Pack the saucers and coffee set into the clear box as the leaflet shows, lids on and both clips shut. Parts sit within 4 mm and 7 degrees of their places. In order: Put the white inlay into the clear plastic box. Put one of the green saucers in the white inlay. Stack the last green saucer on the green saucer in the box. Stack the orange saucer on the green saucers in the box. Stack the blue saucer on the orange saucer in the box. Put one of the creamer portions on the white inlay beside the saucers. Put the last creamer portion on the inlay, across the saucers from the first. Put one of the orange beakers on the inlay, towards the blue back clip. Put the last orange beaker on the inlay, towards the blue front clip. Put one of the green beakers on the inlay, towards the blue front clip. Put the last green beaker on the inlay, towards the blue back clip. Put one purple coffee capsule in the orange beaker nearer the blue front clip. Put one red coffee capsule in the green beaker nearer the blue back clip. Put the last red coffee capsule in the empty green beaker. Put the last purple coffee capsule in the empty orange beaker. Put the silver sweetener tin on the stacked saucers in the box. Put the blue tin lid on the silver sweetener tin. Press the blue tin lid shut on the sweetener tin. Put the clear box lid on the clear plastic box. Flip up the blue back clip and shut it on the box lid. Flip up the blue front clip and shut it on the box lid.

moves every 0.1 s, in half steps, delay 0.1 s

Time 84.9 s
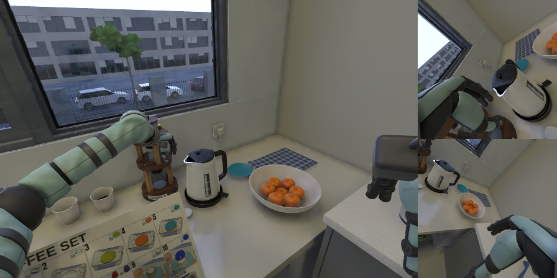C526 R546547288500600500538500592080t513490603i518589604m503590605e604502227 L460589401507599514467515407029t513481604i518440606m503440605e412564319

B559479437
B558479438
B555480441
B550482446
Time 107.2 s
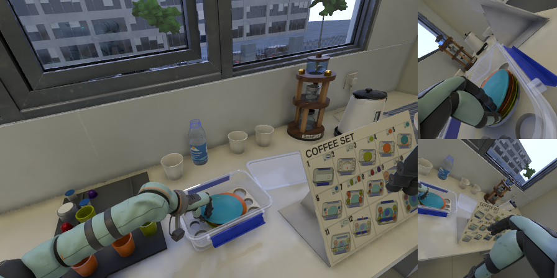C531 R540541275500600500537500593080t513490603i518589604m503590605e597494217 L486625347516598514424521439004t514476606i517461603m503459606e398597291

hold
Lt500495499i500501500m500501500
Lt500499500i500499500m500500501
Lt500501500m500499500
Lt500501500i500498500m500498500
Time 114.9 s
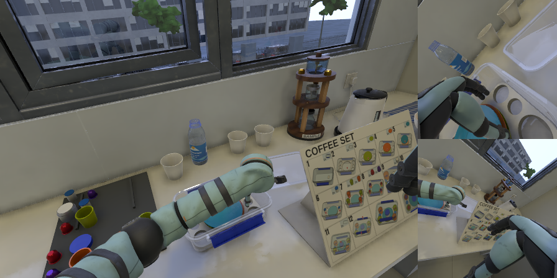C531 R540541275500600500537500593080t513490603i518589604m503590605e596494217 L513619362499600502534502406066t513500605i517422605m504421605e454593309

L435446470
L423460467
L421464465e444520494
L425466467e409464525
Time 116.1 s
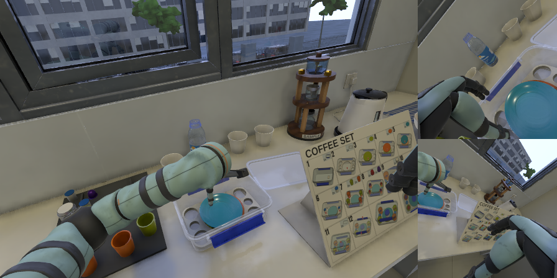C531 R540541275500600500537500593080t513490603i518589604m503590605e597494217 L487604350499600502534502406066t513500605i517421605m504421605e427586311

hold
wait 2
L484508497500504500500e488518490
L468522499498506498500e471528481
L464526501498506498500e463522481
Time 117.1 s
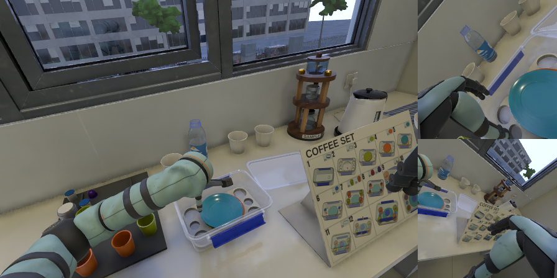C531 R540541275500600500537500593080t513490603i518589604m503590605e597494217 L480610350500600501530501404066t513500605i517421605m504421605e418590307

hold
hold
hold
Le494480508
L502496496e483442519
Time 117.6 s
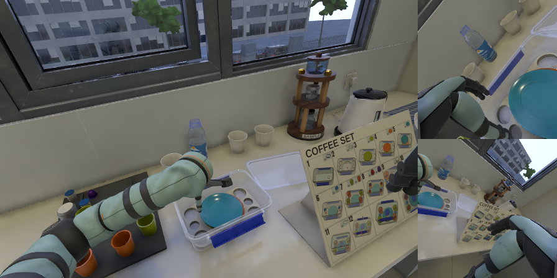C531 R540541275500600500537500593080t513490603i518589604m503590605e597494217 L480610350500600501530501405066t513500605i517421605m504421605e418588308

Le479418523
Le483412521
Le489414516
Le494418512
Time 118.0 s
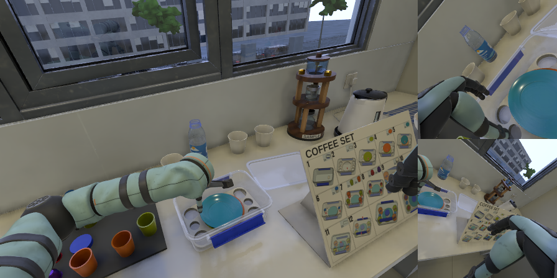C531 R540541275500600500537500593080t513490603i518589604m503590605e597494217 L480611350499600501530501405066t513500605i517421605m504421605e413570312

Le500422510
Le506424508
Le512428506
Le514428501
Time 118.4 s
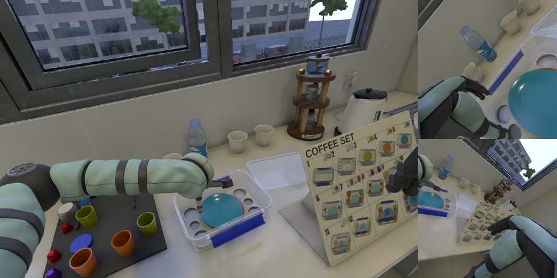C531 R540541275500600500537500593080t513490603i518589604m503590605e597494217 L480610350500600501530501405066t513500605i517421605m504421605e414552314

L498496498e514442499
hold
hold
hold
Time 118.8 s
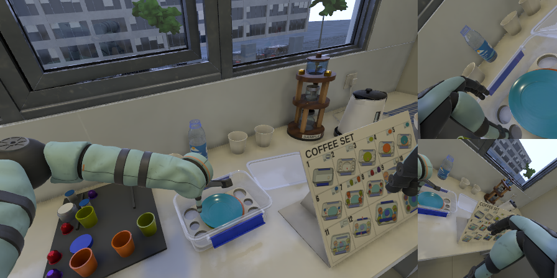C531 R540541275500600500537500593080t513490603i518589604m503590605e597494217 L480610350500600501530501405066t513500605i517421605m504421605e416545314

L500522500
L502550500
L502568500498500500500
L500574498
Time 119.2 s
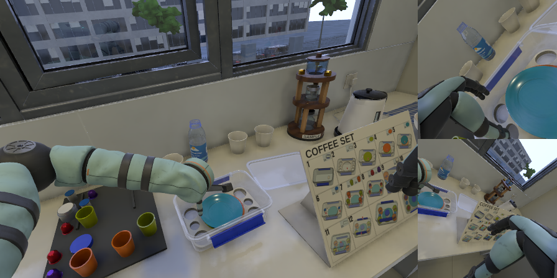C531 R540541275500600500537500593080t513490603i518589604m503590605e597494217 L480618350500600501530501405066t513500605i517421605m504421605e418551315

L500562498
L500542496
L500520496
hold
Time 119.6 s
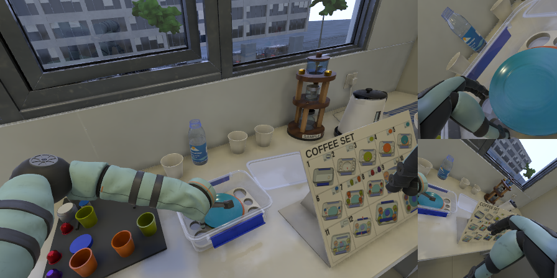C531 R540541275500600500537500593080t513490603i518589604m503590605e597494217 L480631350500600500530500405066t513500605i517421605m504421605e419557315

L504496500
L506496500
L508496500
L508496500
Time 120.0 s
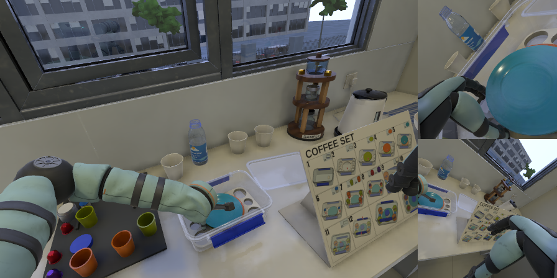C531 R540541275500600500537500593080t513490603i518589604m503590605e597494217 L481631350500600500530500405066t513500605i517421605m504421605e420557316

hold
L502496498
hold
hold
L496488496502500500500
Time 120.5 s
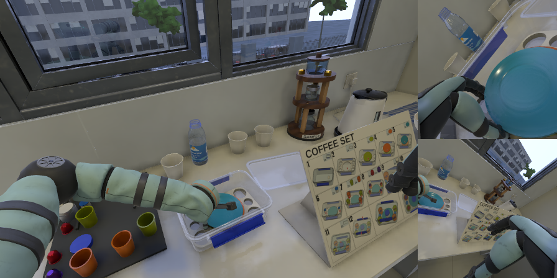C531 R540541275500600500537500593080t513490603i518589604m503590605e597494217 L482631351500600500530500405066t513500605i517421605m504421605e421557316

L494476496
L494458496
L498442496
L506430494
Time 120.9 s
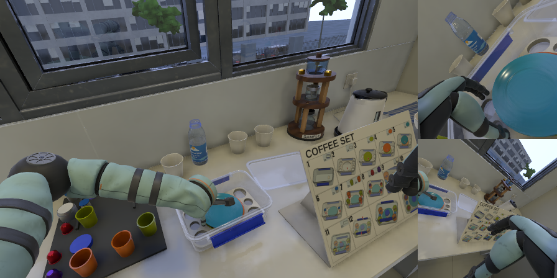C531 R540541275500600500537500593080t513490603i518589604m503590605e597494217 L481623350500600501530501405066t513500605i517421605m504421605e418553315

L512428490500500500500
L515442485e508466500
L515462483
L510480490
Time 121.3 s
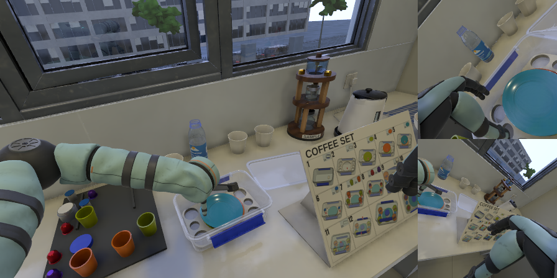C531 R540541275500600500537500593080t513490603i518589604m503590605e597494217 L484611348500600501530501404066t513500605i517421605m504421605e419545315

hold
hold
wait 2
L502498496
L502498498
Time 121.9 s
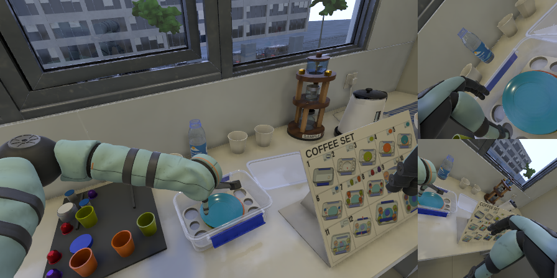C531 R540541275500600500537500593080t513490603i518589604m503590605e597494217 L484610348500600501530501405066t513500605i517421605m504421605e420545315

hold
hold
hold
L524496501502508500500
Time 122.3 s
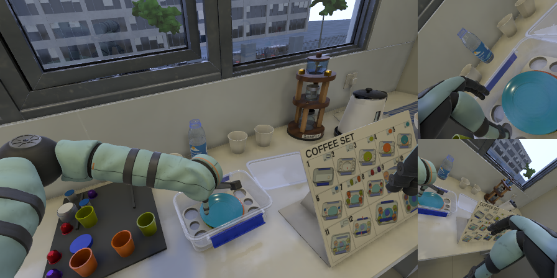C531 R540541275500600500537500593080t513490603i518589604m503590605e597494217 L484610348500600501530501405066t513500605i517421605m504421605e420545315

L550496506502518500500
L572498509500528500500
L587498513500534500500
L593496513502534500500
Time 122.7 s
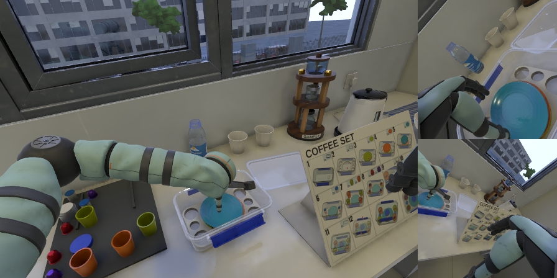C531 R540541275500600500537500593080t513490603i518589604m503590605e597494217 L499611351500600501511501401066t513500605i517421605m504421605e429548318

L589496513502534500500
L572496509502528498500
L552496506502520498500
L528496503502512498500
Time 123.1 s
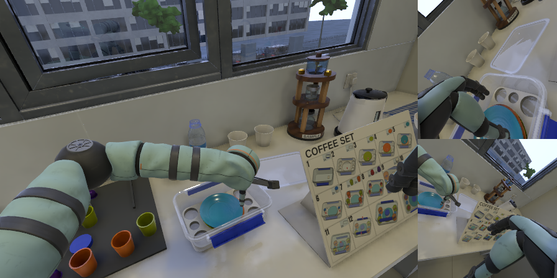C531 R540541275500600500537500593080t513490603i518589604m503590605e596494217 L515611354500600502490502400066t513500605i517421605m504421605e439552319

hold
hold
L498498498500500500500
hold
L500500498
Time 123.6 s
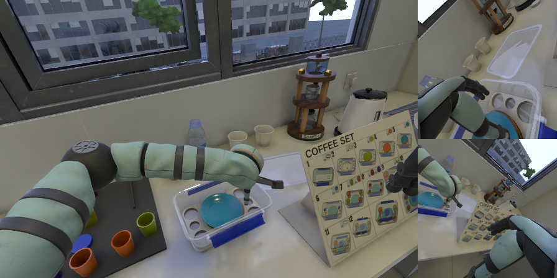C531 R540541275500600500537500593080t513490603i518589604m503590605e597494217 L516611354500600502488502401066t513500605i517421605m504421605e440552319

L498522498
L498546496
L498566498
L498574498e514540499
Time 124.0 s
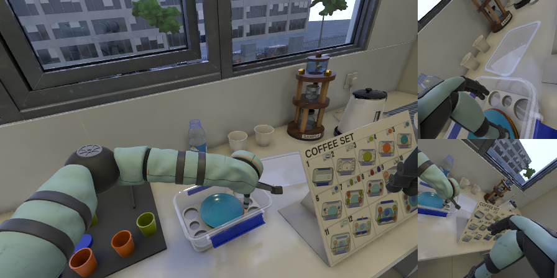C531 R540541275500600500537500593080t513490603i518589604m503590605e597494217 L516618354500600502488502401066t513500605i517421605m504421605e441558319

L500564498500500500500
L500542498
L498518498
hold
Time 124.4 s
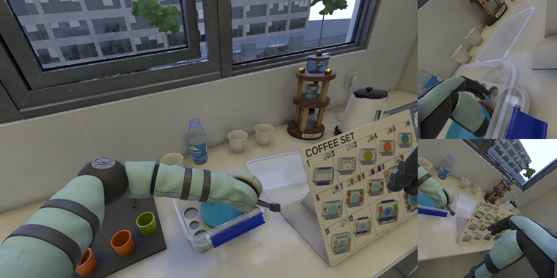C531 R540541275500600500537500593080t513490603i518589604m503590605e596494217 L516630354500600502488502401066t513500605i517421605m504421605e442563319

L494496498
L492498498
L494498498
L498496498
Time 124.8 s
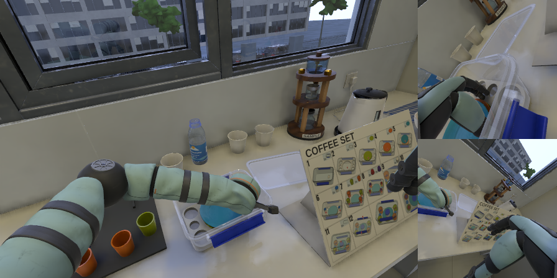C531 R540541275500600500537500593080t513490603i518589604m503590605e597494217 L515631354500600502488502401066t513500605i517421605m504421605e441563319

hold
hold
L504486498
L508472498
L506450496
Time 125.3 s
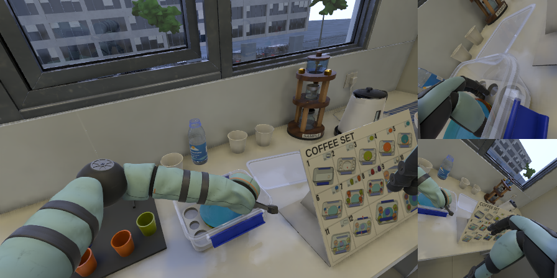C531 R540541275500600500537500593080t513490603i518589604m503590605e597494217 L516629354500600502488502401066t513500605i517421605m504421605e442562319

L496432498
L474428499
L450432498
L430446497
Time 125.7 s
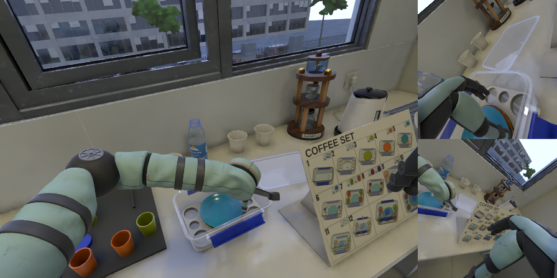C531 R540541275500600500537500593080t513490603i518589604m503590605e596494217 L512616354500600502488502401066t513500605i517421605m504421605e434553319

L416458497
L410464497
L416468497e425470477
L432474499
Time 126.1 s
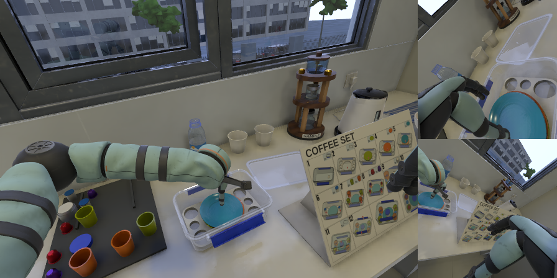C531 R540541275500600500537500593080t513490603i518589604m503590605e597494217 L495607353500600502488502401066t513500605i517421605m504421605e417547314

L452480498
L474488497
hold
hold
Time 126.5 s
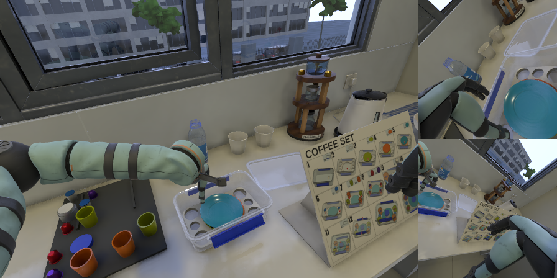C531 R540541275500600500537500593080t513490603i518589604m503590605e597494217 L486604353500600502488502401066t513500605i517421605m504421605e411545312

hold
L498500496500492500500
L494504494500484500500
L490508492500476500500
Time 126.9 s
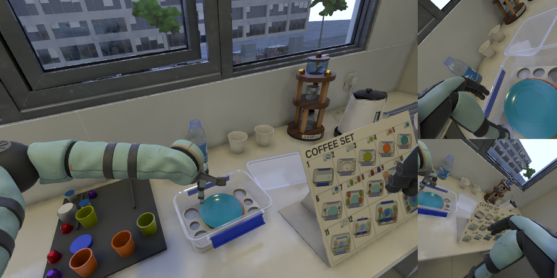C531 R540541275500600500537500593080t513490603i518589604m503590605e597494217 L486605352500600502492502400066t513500605i517421605m504421605e412545312

L488510490500472500500
L488512490500470500500
L488512490500470502500
L488512490500470500500
